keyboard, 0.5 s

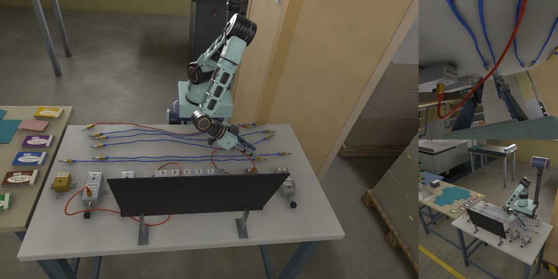R 258 820 832, 82 57 7, -9 0 100, 28. Base. Camera 1809, 6 68 73, 100 -9 0

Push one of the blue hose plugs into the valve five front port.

> d5 f28 w1 q1 x6
